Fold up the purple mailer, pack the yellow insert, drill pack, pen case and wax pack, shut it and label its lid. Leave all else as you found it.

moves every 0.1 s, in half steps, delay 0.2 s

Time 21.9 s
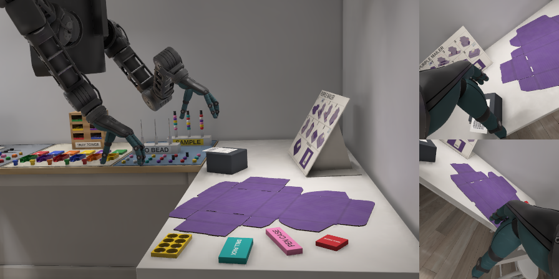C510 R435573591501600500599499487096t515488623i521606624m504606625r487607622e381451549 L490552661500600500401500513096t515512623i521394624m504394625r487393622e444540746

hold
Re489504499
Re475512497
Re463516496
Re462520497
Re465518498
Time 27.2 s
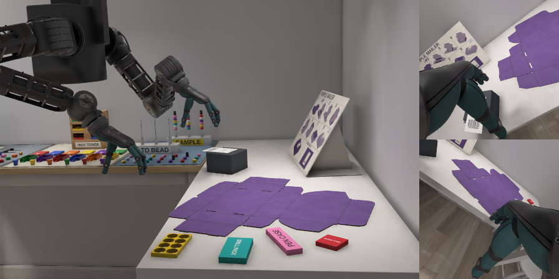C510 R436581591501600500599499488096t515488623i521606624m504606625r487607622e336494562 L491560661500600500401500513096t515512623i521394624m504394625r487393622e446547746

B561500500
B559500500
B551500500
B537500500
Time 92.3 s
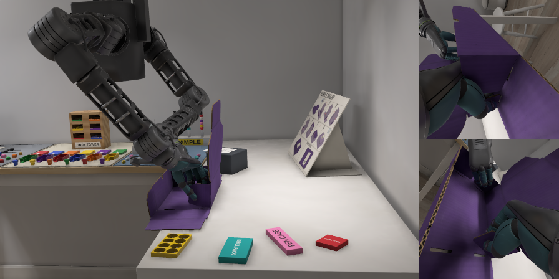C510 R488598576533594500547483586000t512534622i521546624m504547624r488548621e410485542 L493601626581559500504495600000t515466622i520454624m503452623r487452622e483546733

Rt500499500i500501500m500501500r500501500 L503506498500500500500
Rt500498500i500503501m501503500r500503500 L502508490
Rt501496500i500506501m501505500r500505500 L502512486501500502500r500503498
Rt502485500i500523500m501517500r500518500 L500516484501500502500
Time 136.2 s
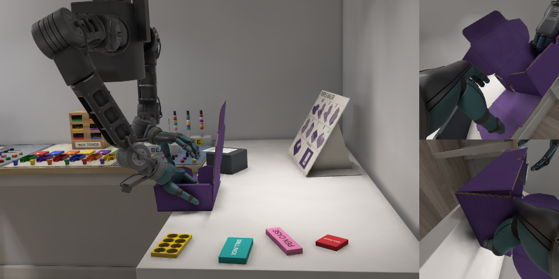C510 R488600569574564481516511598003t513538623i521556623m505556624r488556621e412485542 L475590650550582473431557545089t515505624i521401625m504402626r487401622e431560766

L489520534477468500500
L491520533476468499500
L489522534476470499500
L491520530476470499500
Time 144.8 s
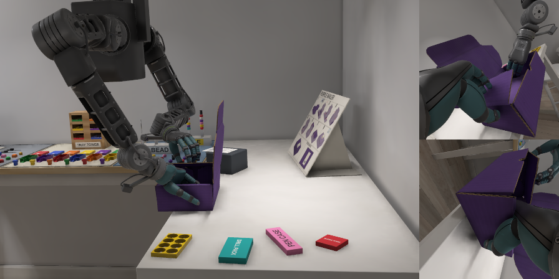C510 R488601569574565480516511598004t512537623i521556624m505556624r488556621e412485542 L479587627531583453458556572048t515484624i522420626m504423625r487422622e468555757

L496510498513510500500i500505500
L495514494521520501500
L499518493525524503500i500505499
L499522493527526502500
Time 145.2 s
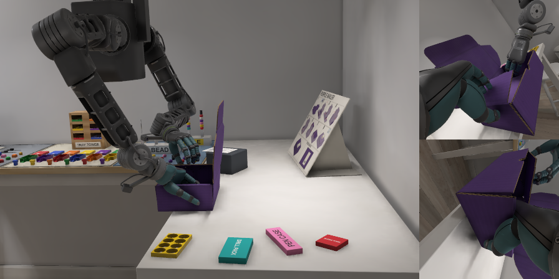C510 R488601569574565480516511598004t512537623i521556624m505556624r488556621e412485542 L478588626530584455460554574047t515484625i521421626m504423625r487422622e470554757

L501524492528526500500
L501524492527526499500i500501500
L502524493528524500500e563452454
L506526495528522500500t501499500i500499501e559450453
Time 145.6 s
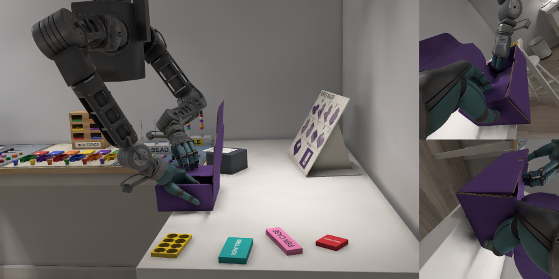C510 R488601569574565480516511598004t512537623i521556624m505556624r488556621e412485542 L478591625523591466474540588046t515484625i521425625m504422625r487422622e482548751

L509526495528520500500
L510526497528520500500i500499500
L510522497527518502500t501498500
L512516498522514502500t501497500
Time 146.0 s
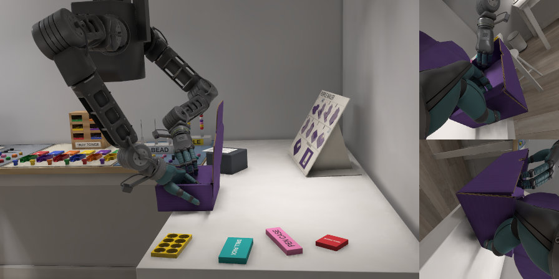C510 R488601569574565480516511598004t512537623i521556624m505556624r488556621e412485542 L479595623519596478487525596047t515485625i521424625m504422625r487422622e493538743

L506510501514508502500
Lt500497499
Lt499497499i500500501m501500500
Lt499496499
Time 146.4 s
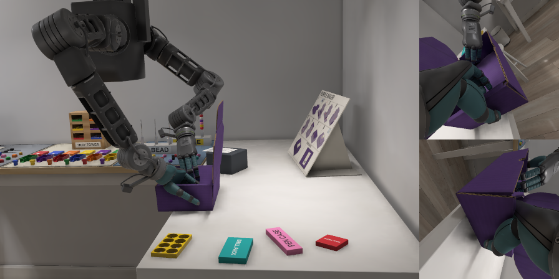C510 R488601569574565480516511598004t512537623i521556624m505556624r488556621e412485542 L481599623517598492498509600048t516485625i521423625m504422625r487422622e499531735

Lt499498500m500503501r500504500
L501504504503500500500t500487499i500508499m500503500r500506500
L502506506507502502500t501472494i499517496m500507498
L503510507512504503500t503458486i499524493m500511496
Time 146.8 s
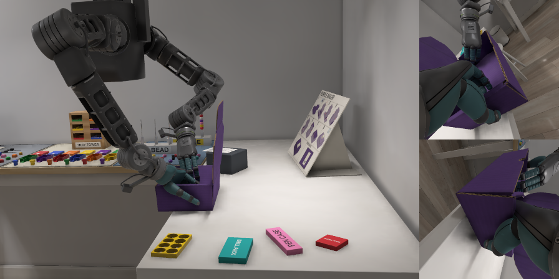C510 R488601569574565480516511598004t512537623i521556624m505556624r488556621e412485542 L481599623517598493499508600047t516485624i521422626m504423626r487424622e499531735

L508512507517506505500
L508514501518506506500t503462484i500515495m500509498r500505500
L510516500517506505500t503465486i500516495m500507499r500506500e511474468
L510518502512504503500i500515496
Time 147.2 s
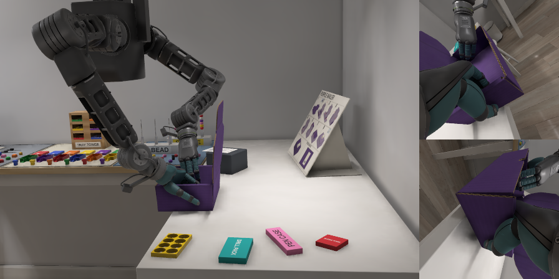C510 R488601569574565480516511598004t512537623i521556624m505556624r488556621e412485542 L482601625514599502501498600022t517473622i520437623m504434622r488428622e501528732

L511518504510502502500
L509520505t502464485
hold
L509520508502500499500
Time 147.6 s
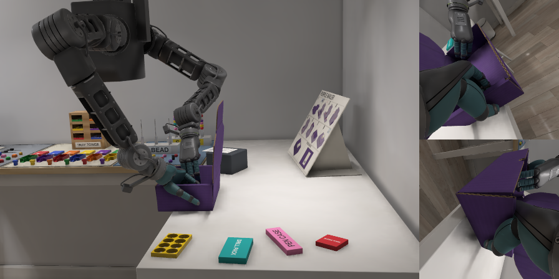C510 R488601569574565480516511598004t512537623i521556624m505556624r488556621e412485542 L482601624511599508504491600022t518474623i521438623m504436622r488433622e503524728

L507518509499500498500
L509518511496500498500
L509518511494500499500
L509518511494500499500
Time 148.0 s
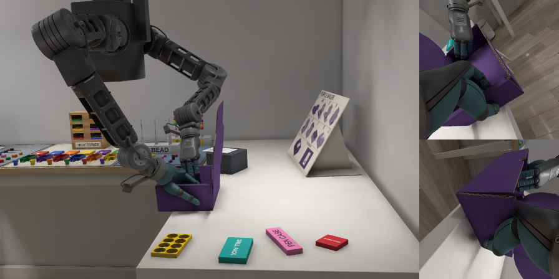C510 R488601569574565480516511598004t512537623i521556624m505556624r488556621e412485542 L482601625511599507505493600022t519473623i521437623m504436622r488433622e503524728

L509516508494500499500
L509516508494500499500
L509516508494500499500
L509516508494500499500
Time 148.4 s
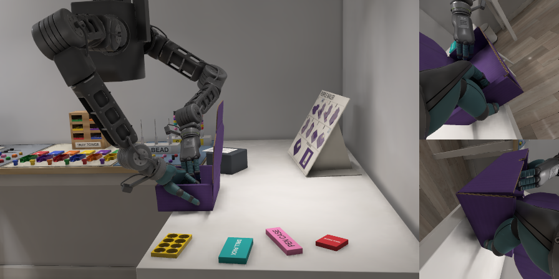C510 R488601569574565480516511598004t512537623i521556624m505556624r488556621e412485542 L482601625511599501506498600020t519471623i521437623m504436623r488433622e503525732

L509516508493500498500
L509514508493500498500
L509514508492500499500
L509514508
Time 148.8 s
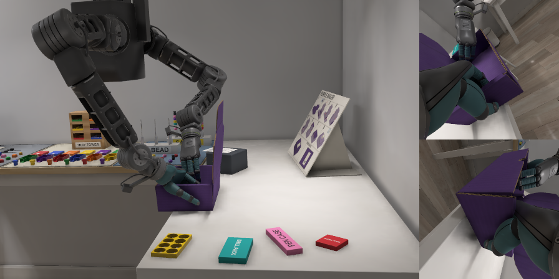C510 R488601569574565480516511598004t512537623i521556624m505556624r488556621e412485542 L482600626511599496506503600019t519470622i521436624m504435623r488433622e503526735

L509514508494500499500
L508514507494500499500
hold
L509512505499498498500
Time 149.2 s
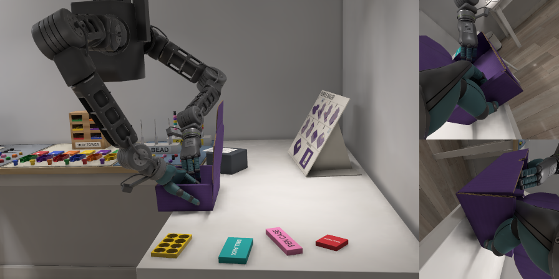C510 R488601569574565480516511598004t512537623i521556624m505556624r488556621e412485542 L482600626510599491507508599019t519468622i521435624m504434623r488433622e502527738

hold
hold
hold
hold
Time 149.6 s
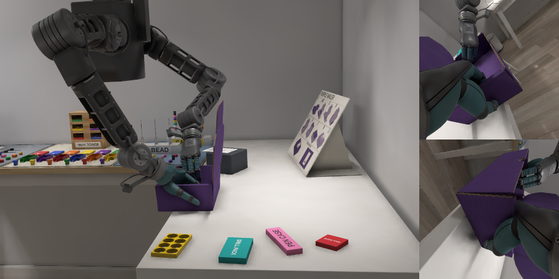C510 R488601569574565480517511598004t512537623i521556624m505556624r488556621e412485542 L483601627510599490507510599017t519466622i521435624m504434623r488433622e502528739

L507514499506498498500
L506514498512498498500
L506516495522496498500
L505518491526496497500
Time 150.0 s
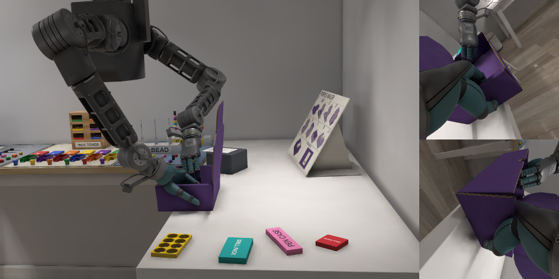C510 R488601569574565480517511598004t512537623i521556624m505556624r488556621e412485542 L483601627510599491507509599017t519466622i521435624m504434623r488433622e502528739

L505518491522496498500
L505518496512498498500e499492470
hold
L505516503499500498500
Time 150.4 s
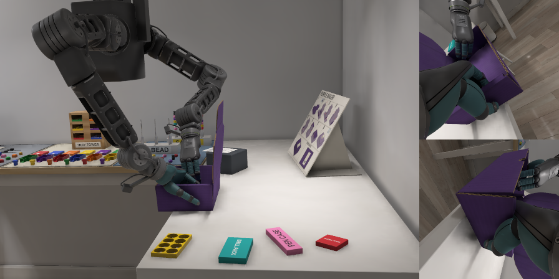C510 R488601569574565480517511598004t512537623i521556624m505556624r488556621e412485542 L482601625511599505505494600017t519470623i521438623m504437622r488433622e503525731

L507516505494500499500
L507516505492500499500
L508516507492500499500
L508514507494500499500
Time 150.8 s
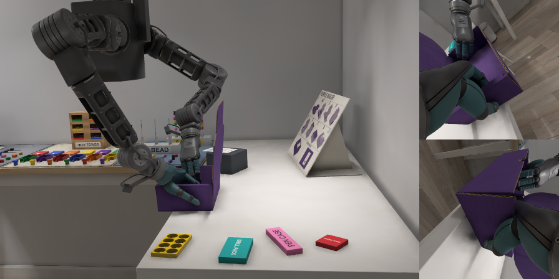C510 R488601569574565480517511598004t512537623i521556624m505556624r488556621e412485542 L482601625511599503506497600017t519470622i521438623m504437622r488433622e503524731

L507514505494500499500
L507514505493500498500
L507512505492500499500
L507512505493500501500
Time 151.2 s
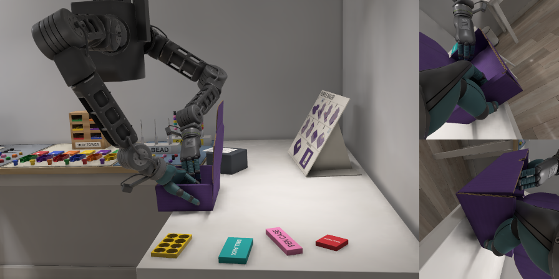C510 R488601569574565480517511598004t512537623i521556624m505556624r488556621e412485542 L482601626511599498506502600016t519468622i521438623m504437622r488433622e503525734

L508512504493500501500
L508512504494500499500
L507512502494498499500
L507512502
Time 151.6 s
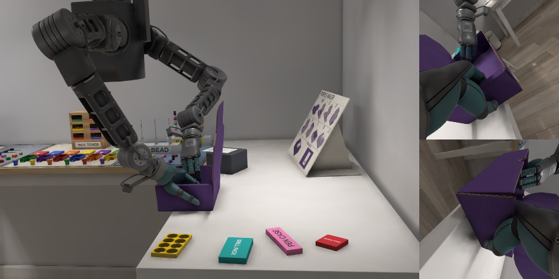C510 R488601569574565480517511598004t512537623i521556624m505556624r488556621e412485542 L483601627510599492507507600014t519466621i521438623m504436622r488433622e502526737

hold
L506510501499500498500
hold
hold
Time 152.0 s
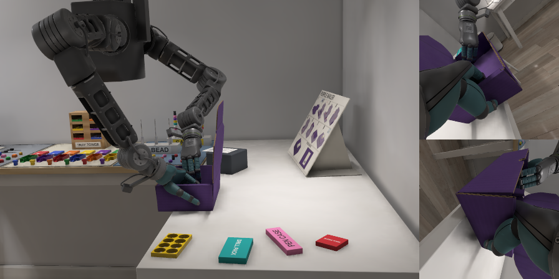C510 R488601569574565480517511598004t512537623i521556624m505556624r488556621e412485542 L483601627510599490506509599013t519465621i521438623m504436622r488433622e502528739

L507510499
L500500503500500500500
hold
L500502500t501470486i499520493m500510498r500505500
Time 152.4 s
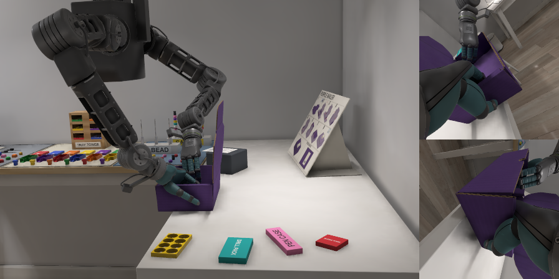C510 R488601569574565480517511598004t512537623i521556624m505556624r488556621e412485542 L483601627510599490507510599013t519465621i521438623m504436622r488433622e502528739

Lr500506500
Li499520493r500505500
L498500501500500500500i499514494
Lt501472486
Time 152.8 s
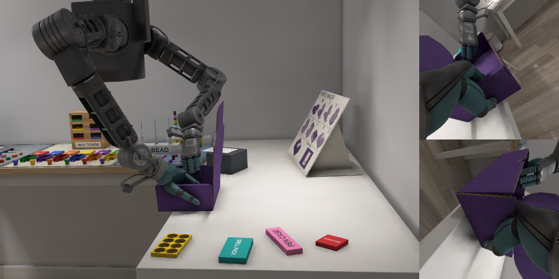C510 R488601569574565480517511598004t512537623i521556624m505556624r488556621e412485542 L483601628510599490507509599004t519461621i521443623m504441622r488438622e502528740

Lt501470485i498518493m501508498r500503500
Lm501508497r500504499
L500500503i499519492m501509497r501507497
L500502503
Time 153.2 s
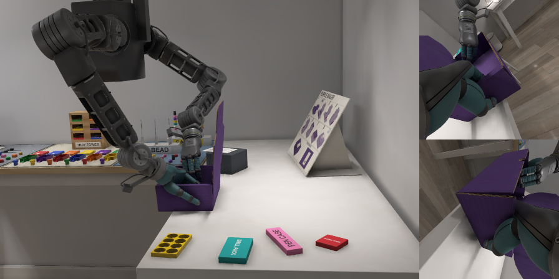C510 R488601569574565480517511598004t512537623i521556624m505556624r488556621e412485542 L483601628510599490507509599004t519460621i521442624m504441624r487439622e502527740

hold
Lt501469483m500508496r500505498
hold
Lt500477489i494514493m500506497r500503499
Lt500493498i498504499m500502500r500501500
Lt500501500i501499500m500499500r500499500
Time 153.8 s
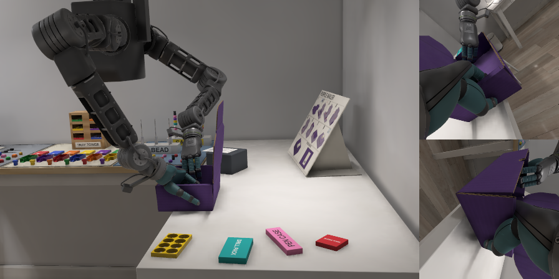C510 R488601569574565480517511598004t512537623i521556624m505556624r488556621e412485542 L483600628510599490507509599003t520461622i526443624m505442624r488441622e502527740

Lt500503500i503497500m500497500r501497500
Lt500505500i502495500m500495500r501495499
Lt498511501i499491500m500491500r500492500
Lt497511502i497492501m499493501
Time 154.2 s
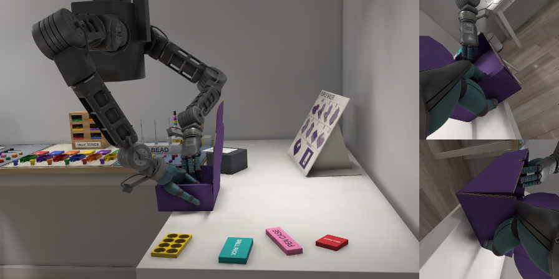C510 R488601569574565480517511598004t512537623i521556624m505556624r488556621e412485542 L483601628510599490507509599008t520463622i526441624m505440624r488439622e502527740

Lt496507502m499496501
L500502503i497498501
L503506498i497500500
L505510493503498498500
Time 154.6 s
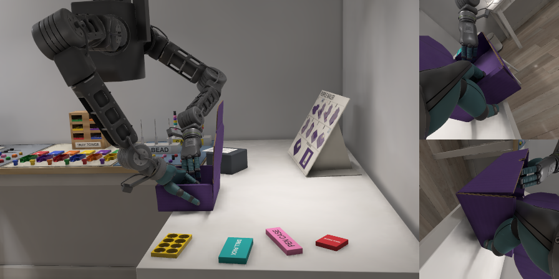C510 R488601569574565480516511598004t512537623i521556624m505556624r488556621e412485542 L483601628510599490507509599028t517474624i524432625m504431625r488431622e502528740

L505510493509498498500i499500500
L499506496514498499500
L499504496520498499500
L496504495523498500500
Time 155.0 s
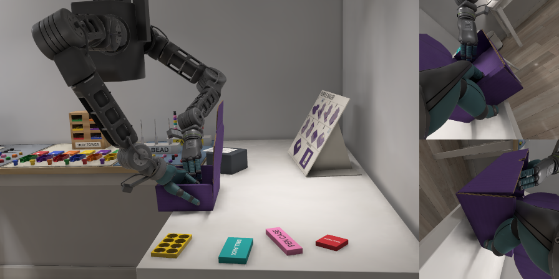C510 R488601569574565480516511598004t512537623i521556624m505556624r488556621e412485542 L483602626511599493506507600028t515475624i521432625m504431625r488431622e502528738

L499504496520498499500
L498502497514498499500
L498502501
hold
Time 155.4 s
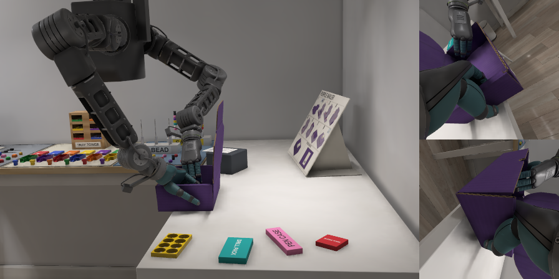C510 R488601569574565480516511598004t512537623i521556624m505556624r488556621e412485542 L483603625511599505505495600029t515475624i521431625m504431625r488431622e502525729

hold
Lt500495500i500504500m500505500r500505500
hold
Lt499500500i500505500m500505500r500506500
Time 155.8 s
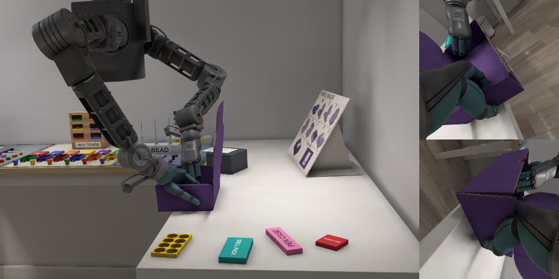C510 R488601569574565480516511598004t512537623i521556624m505556624r488556621e412485542 L483603625512599509504490599028t515475624i521432625m504431625r488431622e502524728

Lt500501500i500505500m500505500r500506500
Li500505500m500505500r500506500
Li500505500m500505500r500506500
Li500506500m500505500r500506500
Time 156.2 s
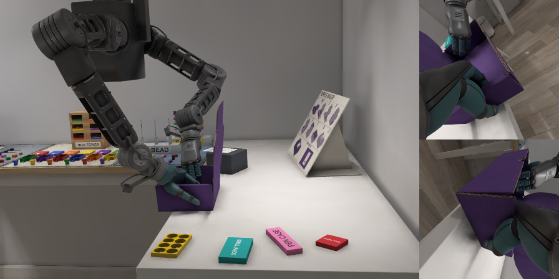C510 R488601569574565480516511598004t512537623i521556624m505556624r488556621e412485542 L483603625512599509504490599021t515474625i521438626m504439625r488439622e502524728

Li500506500m500505500r500506500
Li500506500m500505500r500505500
Li500506500m500505500
Lt501487497i499506498m500502499
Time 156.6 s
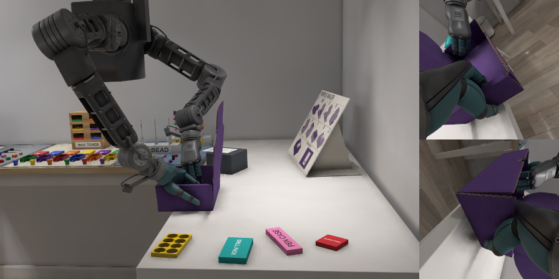C510 R488601569574565480516511598004t512537623i521556624m505556624r488556621e412485542 L483603625512599509504490599015t515474625i521445626m504445625r488447622e502524728

Lt502471490i498514493m501506496
Lt505459481i498520488m501510494r500504499
Lt505459480i499521489r501507497
Li499520489r501508496
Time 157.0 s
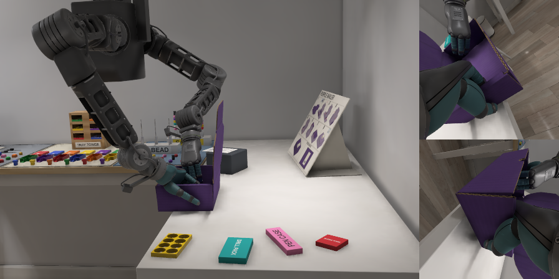C510 R488601569574565480516511598004t512537623i521556624m505556624r488556621e412485542 L483603625512599509504490599005t515469624i520451624m505449624r488448622e502524728

hold
L498500501497500500500
L500500503496500501500
L500498503493500501500
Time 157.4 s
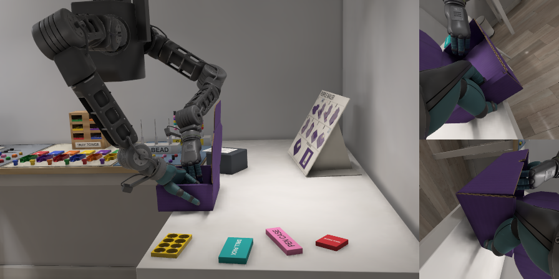C510 R488601569574565480516511598004t512537623i521556624m505556624r488556621e412485542 L483603625512599509504490599004t515469624i521451624m505450624r487450622e502524728

L500498503493500501500
L501498504493500501500
L499498506493500501500
L499498506493500501500
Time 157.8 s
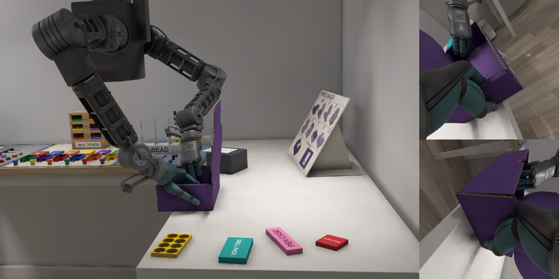C510 R488601569574565480516511598004t512537623i521556624m505556624r488556621e412485542 L483603625511599505505494600003t515469624i521451624m505450624r487449622e502525730

L499498506492500499500
L501498507492500499500
L501500507493500501500
L501500507493500501500
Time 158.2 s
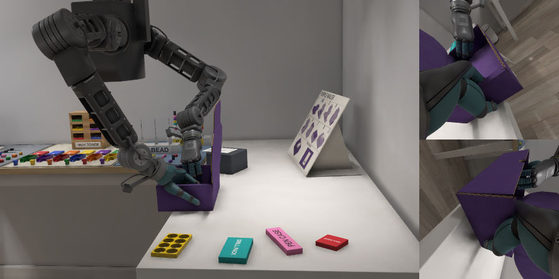C510 R488601569574565481516511598004t512537623i521556624m505556624r488556621e412485542 L483602626511599500505500600003t515468624i521451624m505449624r487449622e502526733

L501500507493500501500t505462481m500510494r502509495
L501500507493500501500
L502500509493500501500
L502500509494500499500
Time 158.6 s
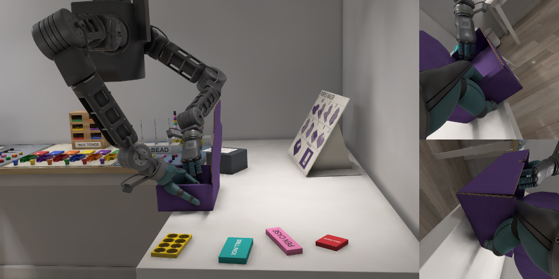C510 R488601569574565481516511598004t512537623i521556624m505556624r488556621e412485542 L483602626511599495506505600003t515468623i521450625m504449624r487448622e502527736

L502500509494500499500
hold
hold
L499500506500500500500
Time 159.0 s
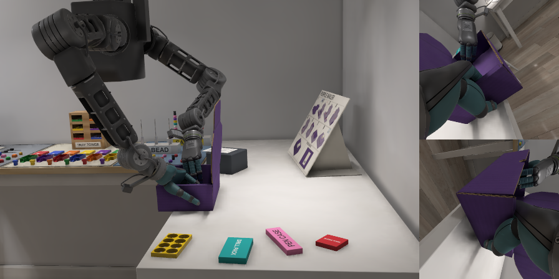C510 R488601569574565481516511598004t512537623i521556624m505556624r488556621e412485542 L483602626510599490507509599003t515467623i521449625m504448625r487448622e502528738

hold
hold
hold
Lt504464482m501512493r502510495
Lt502479492i498513494m501507496r501506497
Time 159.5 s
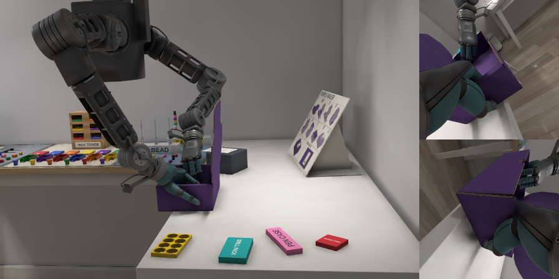C510 R488601569574565481516511598004t512537623i521556624m505556624r488556621e412485542 L483602626510599490508509599003t515467623i521449625m504448625r487448622e502528739

Lt500498500i500501500m501501500r500501500
Lt500502500i501498500m502498500r500498500
Lt501504500i501497500m500496500r500496500
Lt500506500i501489500m500489500r500491499
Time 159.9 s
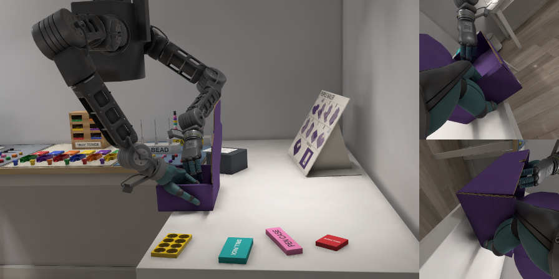C510 R488601569574565481516511598004t512537623i521556624m505556624r488556621e412485542 L483602626510599490508509599006t515468624i520448625m503447625r487447623e502528738

Li500488499m501490500r500491499
L498502504t500500501i500491500r500492499
Lt500497500i500497500m501498500r500497500
Lt500497500r500499500
